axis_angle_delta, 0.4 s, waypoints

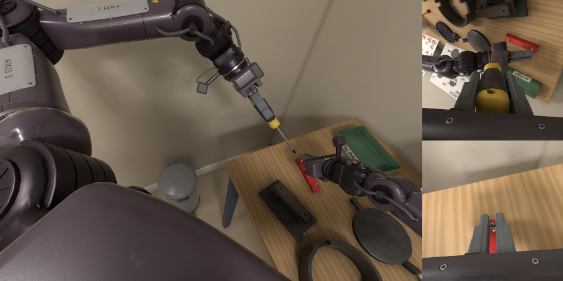R 604 -3 911, 49 56 -67, 75 -66 0, 8. L 478 148 1149, 6 -73 -68, 65 55 -53, 33. Base. Camera 116 45 1506, 47 35 -81, 60 -80 0

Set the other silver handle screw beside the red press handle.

right position: 0.0 0.0 -1.0; rotation: 0.13 -0.60 0.79 0.1; gripper: 0.0
left position: 0.0 0.0 0.0; gripper: 0.0
base: 0.0 0.0 0.0
